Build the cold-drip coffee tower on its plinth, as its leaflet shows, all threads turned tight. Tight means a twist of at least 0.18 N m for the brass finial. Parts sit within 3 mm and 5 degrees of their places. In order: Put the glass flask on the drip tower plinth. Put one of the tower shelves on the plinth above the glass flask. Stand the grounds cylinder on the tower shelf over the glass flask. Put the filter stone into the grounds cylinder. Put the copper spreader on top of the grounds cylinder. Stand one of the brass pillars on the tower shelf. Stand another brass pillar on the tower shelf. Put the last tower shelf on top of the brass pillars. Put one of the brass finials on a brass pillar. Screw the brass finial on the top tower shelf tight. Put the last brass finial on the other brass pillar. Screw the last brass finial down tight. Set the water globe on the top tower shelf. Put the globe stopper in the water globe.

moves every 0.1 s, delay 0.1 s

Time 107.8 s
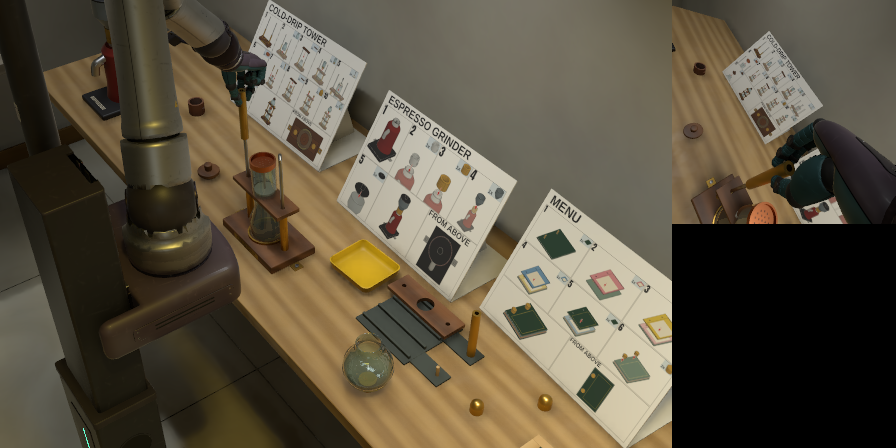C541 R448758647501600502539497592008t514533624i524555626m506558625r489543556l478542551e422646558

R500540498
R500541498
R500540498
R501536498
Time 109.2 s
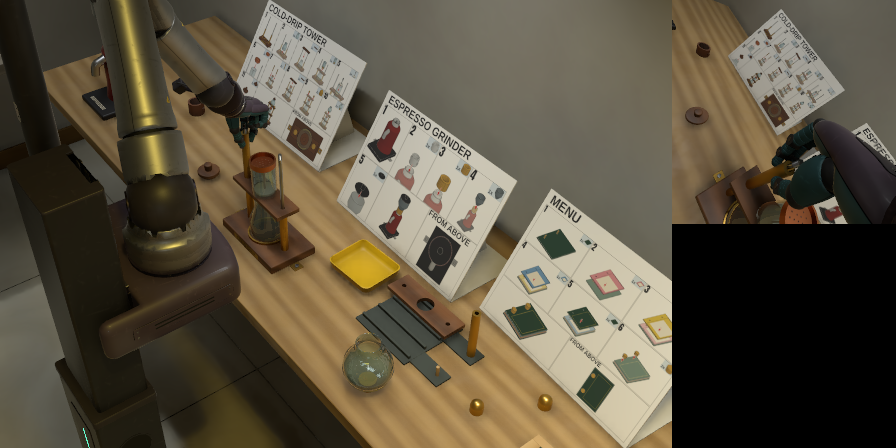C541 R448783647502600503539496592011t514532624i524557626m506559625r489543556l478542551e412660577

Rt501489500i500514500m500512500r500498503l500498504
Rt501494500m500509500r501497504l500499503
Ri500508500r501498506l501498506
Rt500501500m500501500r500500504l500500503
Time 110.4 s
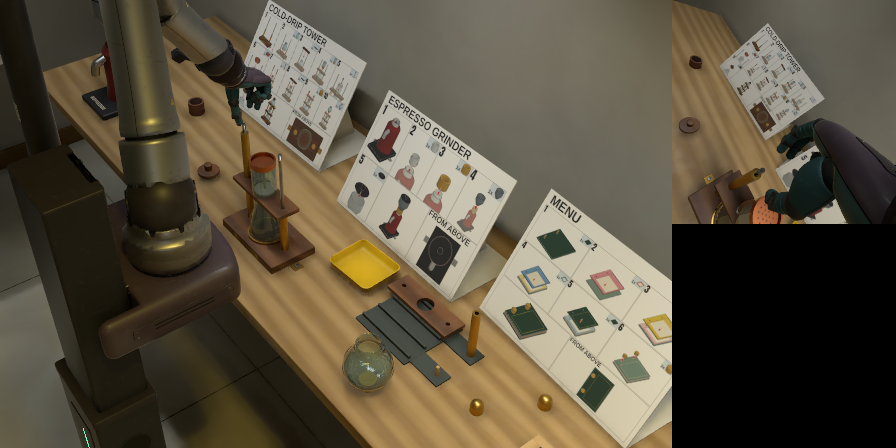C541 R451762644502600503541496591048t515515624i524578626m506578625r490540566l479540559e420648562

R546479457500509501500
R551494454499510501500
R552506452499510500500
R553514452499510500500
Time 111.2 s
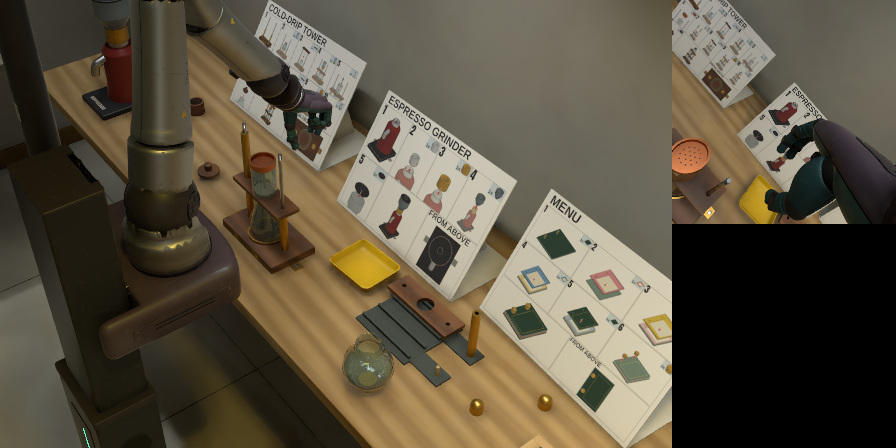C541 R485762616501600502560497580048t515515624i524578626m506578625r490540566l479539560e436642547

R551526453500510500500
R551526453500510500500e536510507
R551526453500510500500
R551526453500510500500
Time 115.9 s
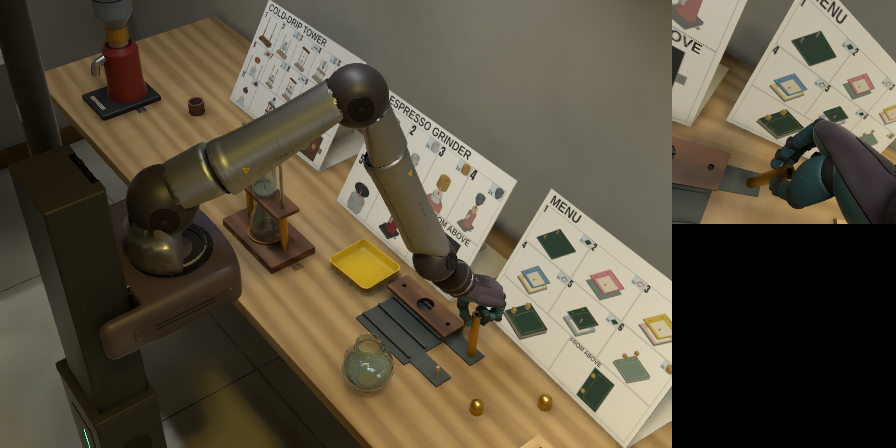C541 R567817546500600500593500537011t515529625i524553625m506558626r490540566l479539560e506685537

Rt501513497i499496499m500497498r500500497l501500497
hold
Ri498494498m500494497r500500497
Rm500493497r500500497l501501497
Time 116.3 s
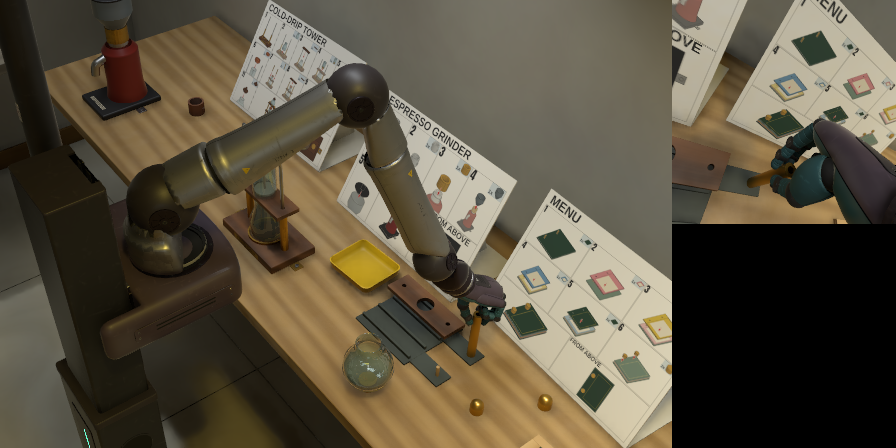C541 R567817546500600500593500537007t516533624i524553625m506559626r490540563l479539557e506686537

R499494499
R499486499t501510497r500500497
R498475500r500500497l500500498
R496467502500499500500m499493497l500500498
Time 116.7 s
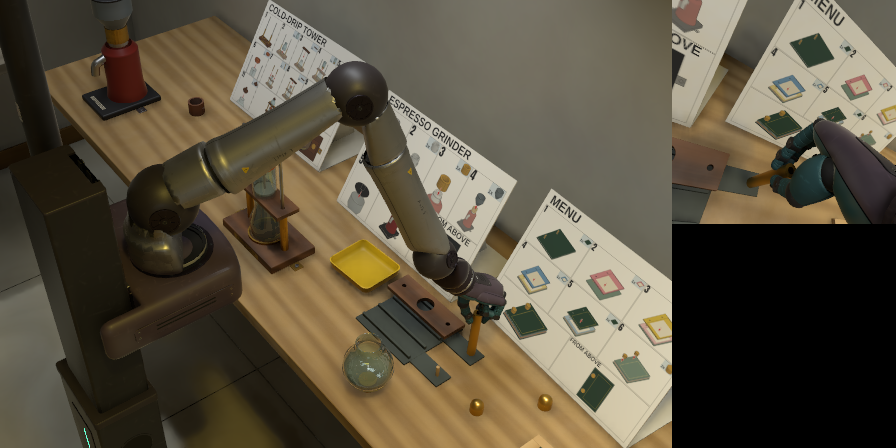C541 R567815546500600500593500537007t516533624i523552625m506559625r490540560l479540554e506684537

R489460508500498500500t500511497r500501497l500500498e479467494
R479455516500496500500l500501498
R468454525500495500500
R460456531500494500500
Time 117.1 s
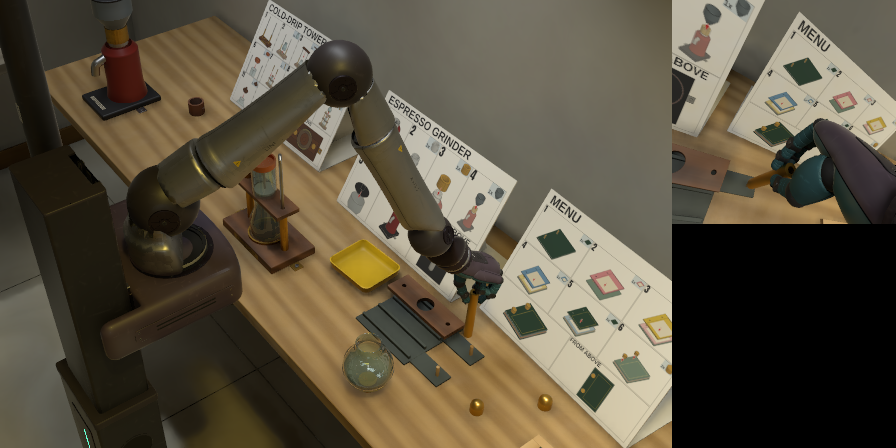C541 R563802549500600500592500539006t516534624i523552625m505559625r491541557l479540552e500674535

R455460535500493500500m500492497r499501499l500501499
R453463536500493500500
R451466537500493500500
R450468537500492500500
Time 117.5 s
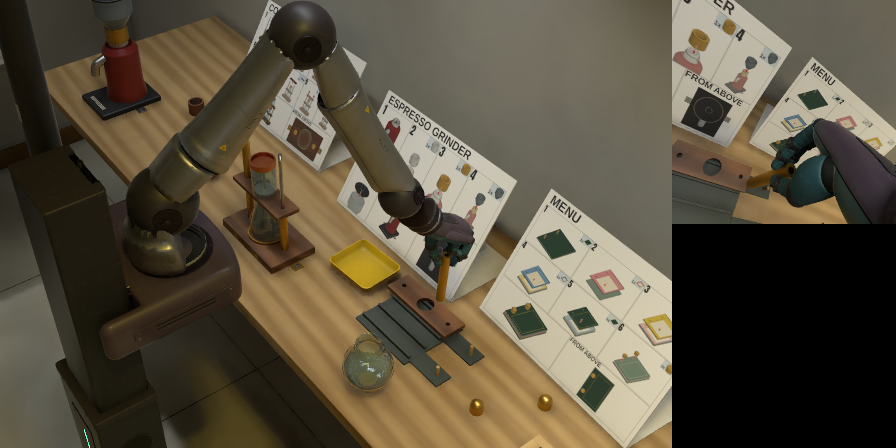C541 R548789560501600500589499546006t516534624i523552625m506559626r490542556l478542551e486661539

R450469538500492500500
R450469538499492501500
R450470538499492501500
R450470538500492500500
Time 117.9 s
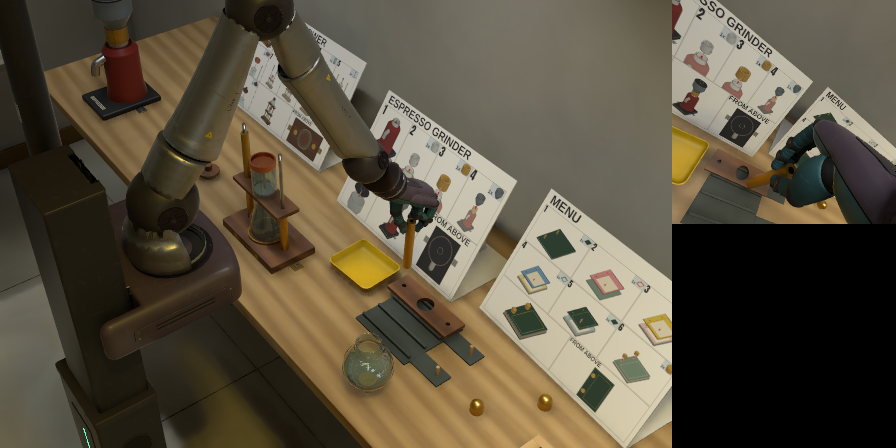C541 R532778573501600499584500554006t516534624i523552625m506559626r490542556l478542551e471651542

R449471538500492500500
R450470538500492500500
R450471537500493500500
R450471537500493500500t499510497i500496499m500492496r500501500
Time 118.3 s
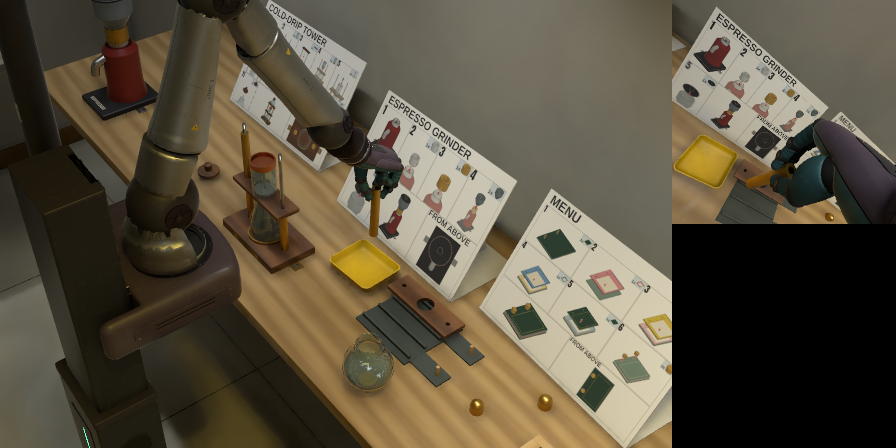C541 R515768585501600499579500561006t516534624i523552625m506559626r490542556l478542551e455644541

R450471538500492500500
R449470538500492501500
R449470538500492501500
R450470537500492500500
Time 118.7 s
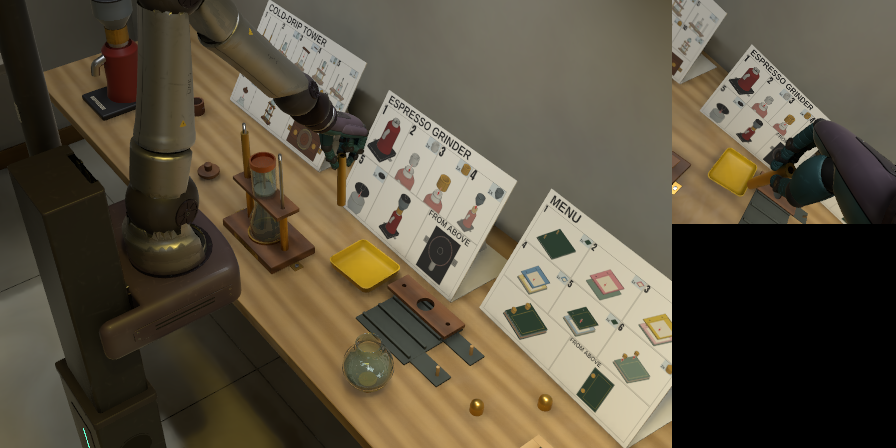C541 R499759598501600499573500568006t516533624i524550625m506558625r490542556l478542551e441640538

R450470538500492500500
R450470537499492500500
R452472536499493500500
R456475533500494500500
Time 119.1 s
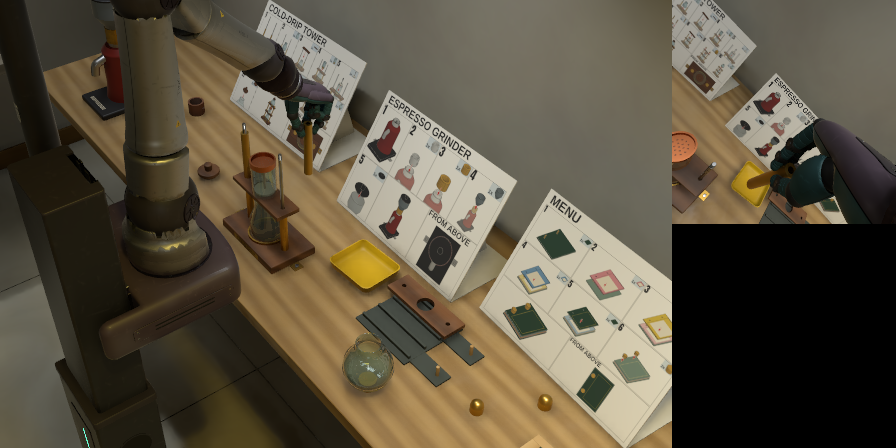C541 R482749610502600498567500574006t516533624i524550625m506558625r490542556l478542551e433638531

R463483527500495501500
R472492520500495501500
R483499512
hold
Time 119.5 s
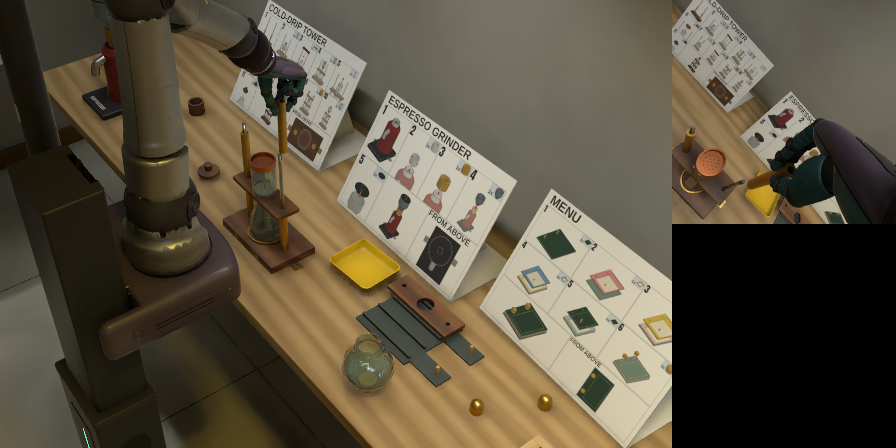C541 R470744619502600498562501578006t516533624i524550625m506558625r490542556l478542551e432638529

R497501501t498511496i499499499
hold
hold
hold
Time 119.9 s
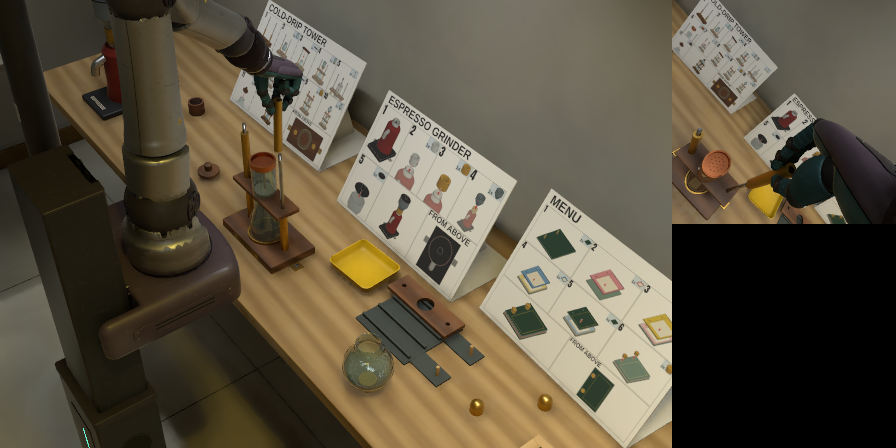C541 R468744620501600498562501579006t515534624i524551625m506559626r490542556l478542551e432638531

hold
hold
R501499497
hold
hold
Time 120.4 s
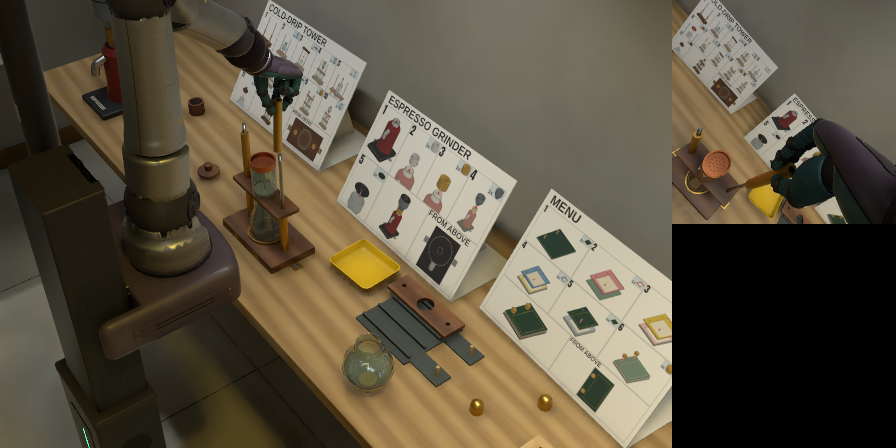C541 R468744620501600498562501579006t515534624i524551625m506559626r490543556l478542551e432638531

R501499498
Rt499510497m500490495
hold
hold
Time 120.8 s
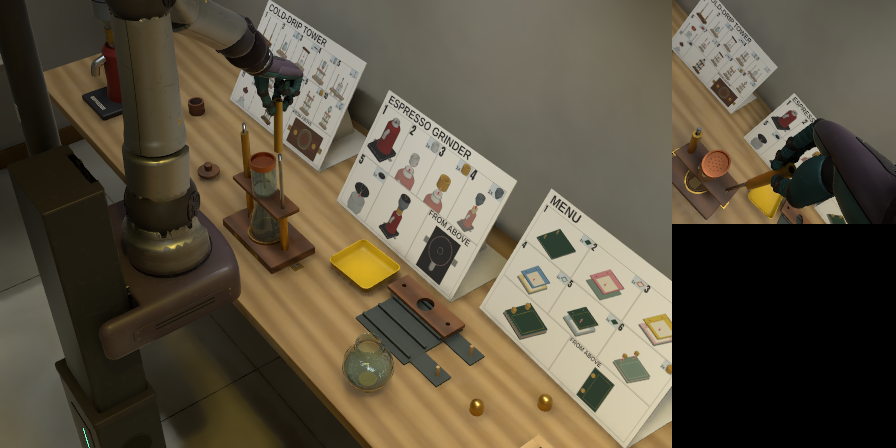C541 R469744620501600498562501579006t515534624i523551625m506559625r490542556l478542551e432638530

R500504498502500497500m500492496
R499507498503500495500
R498507498
Rm499490495
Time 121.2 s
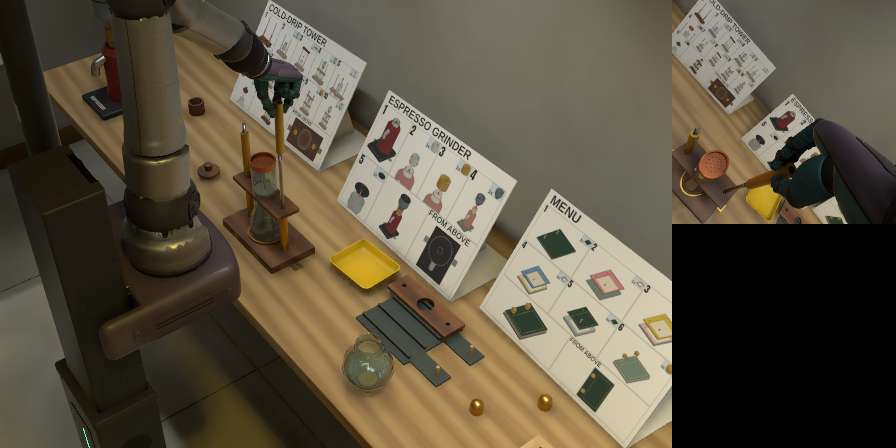C541 R469746620505600500562497579006t515534624i523551625m506559625r490543556l478542551e432638531

R499501498
hold
hold
hold
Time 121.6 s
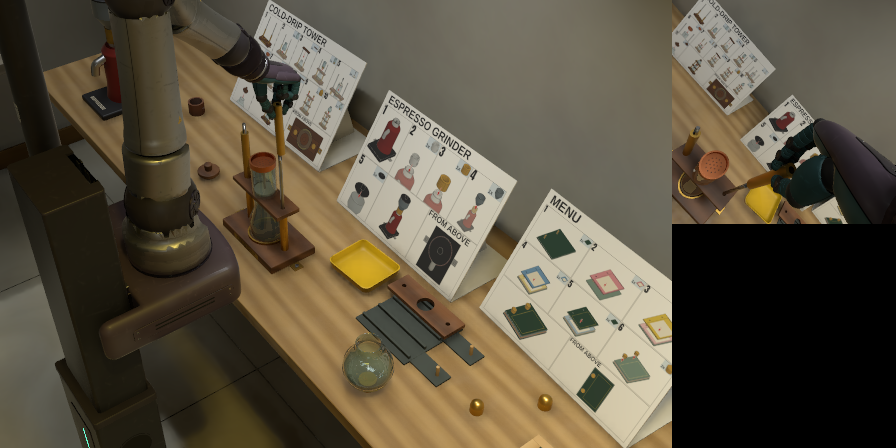C541 R468747620506600501562496579006t515534624i523551625m506559625r490542556l478542551e432638531

R498500499
R497500498
R497500498
R498499498
